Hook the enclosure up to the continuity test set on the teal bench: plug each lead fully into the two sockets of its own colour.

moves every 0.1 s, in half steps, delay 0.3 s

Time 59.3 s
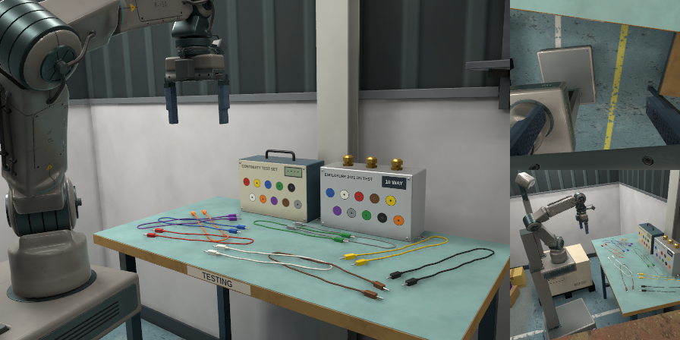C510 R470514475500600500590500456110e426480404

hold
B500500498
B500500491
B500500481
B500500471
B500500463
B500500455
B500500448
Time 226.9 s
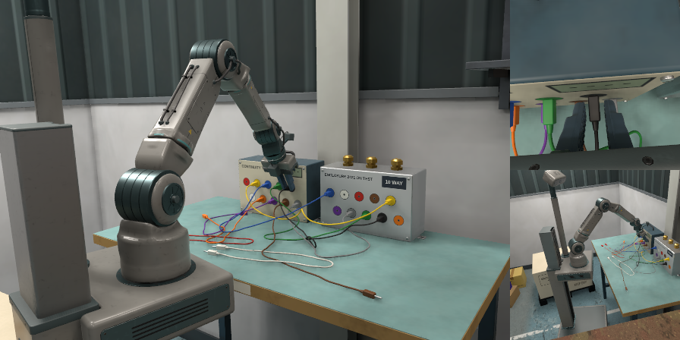C510 R525580617531587540579500439020e475479530

hold
R491476489
R478456481500498500504
R456452481500490500500
R439462486500482500500
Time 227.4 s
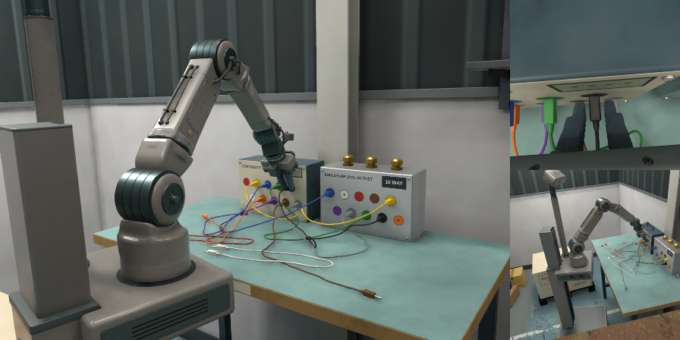C510 R525580617531587539579500439020e474479530

R426478501500472500500
R416492514500464500500
R406500525500454500500
R398502531500446500500
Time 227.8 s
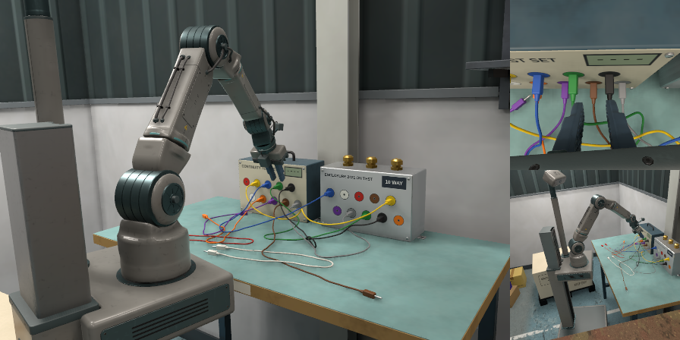C510 R514570613527586543585500447024e470472522

R405500532500448500500
R417500529499454503500
R415504530499452503500
R407510533501446502500
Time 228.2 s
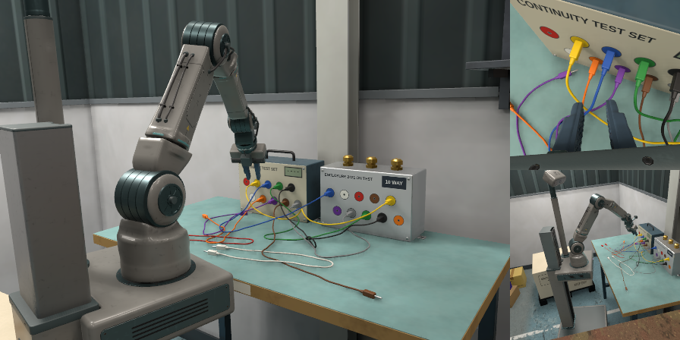C510 R493570618511586549598499480024e472470518

R398524536501444502500
R397542534500446500500
R412568529502456499500
R432586524503468501500
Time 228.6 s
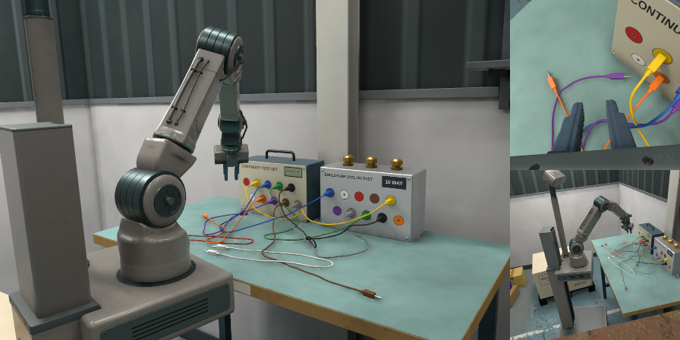C510 R473572625491587549598500519024e479474520

R455578518501482502500
R476556515
R488526508500498500500
R498508501
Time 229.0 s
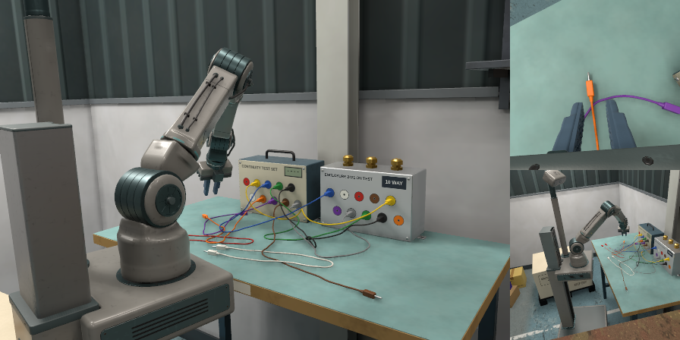C510 R455588630477587544588500547024e484486532

hold
R502500499
R499502503
R496520506
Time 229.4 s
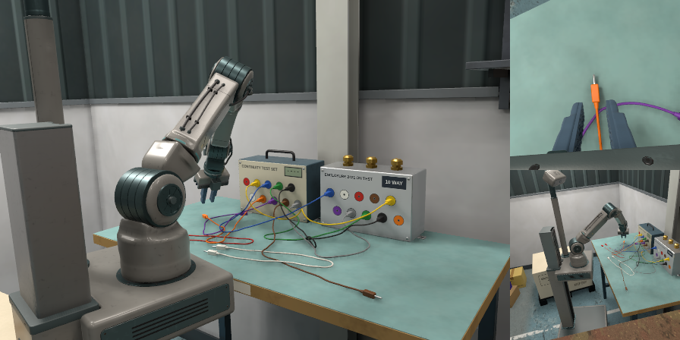C510 R453593632476587544587500549024e484491537

R494540511
R491554519
R488558523
R489552518
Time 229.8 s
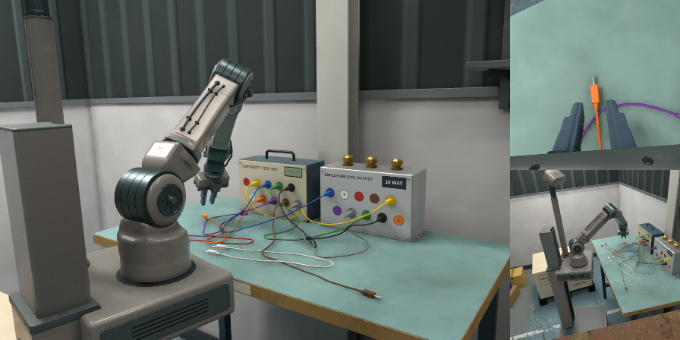C510 R453596633476587544587500549024e484492538

R491540513
R495520509
hold
R501504502500500500477
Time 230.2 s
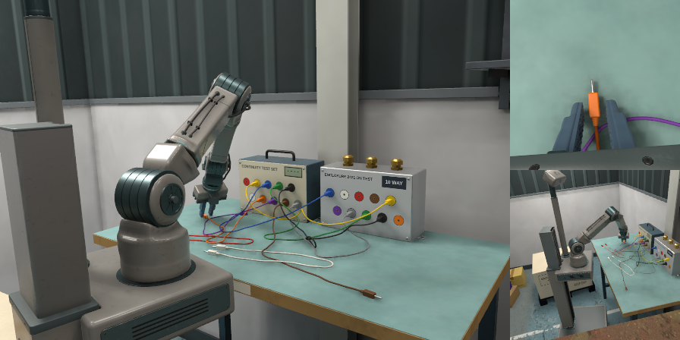C510 R450608637476587543587500549024e482500545

hold
hold
R497504499
hold
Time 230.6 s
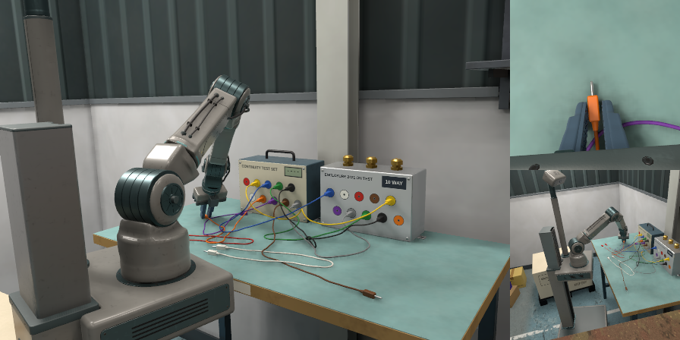C510 R450609638476587544588500548011e482502547

hold
R504478489
R511450480498502501500
R522418472500506500500
R530400469500510500500
R542392468500516500500
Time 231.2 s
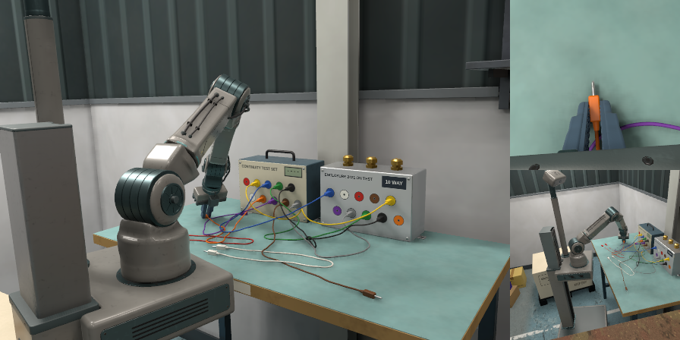C510 R450607637476587544588500548011e482501546

R556392464500522500500e501432425
R572406452500524500500e505438419
R587428441498524501500
R596456432498524501500
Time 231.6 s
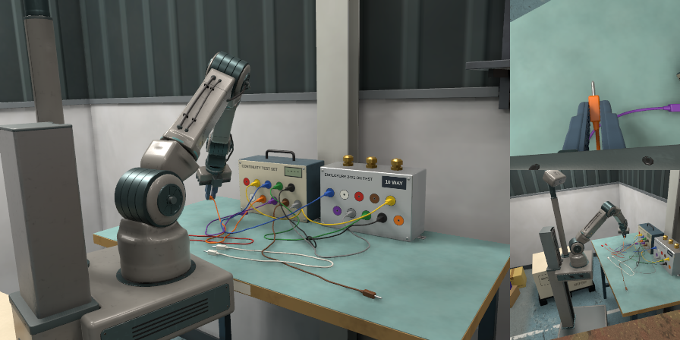C510 R457587631480587546591500541011e482486533

R602478425500524500500
R605490421500524500500
R607496421500522500500
R607500421500522500500
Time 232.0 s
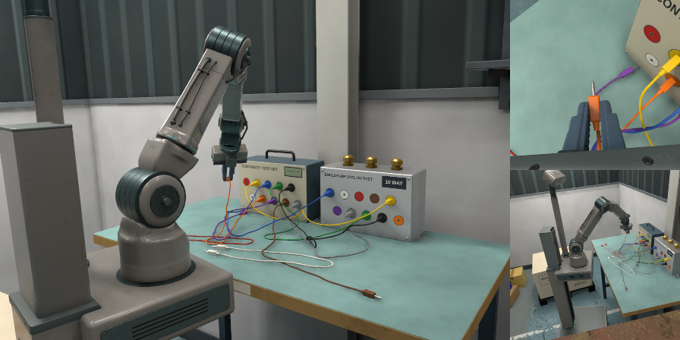C510 R476571618489587548597500523011e484474515

R606502419500522500500
R606500419500522500500
R606498419500522500500
R607500421500522500500
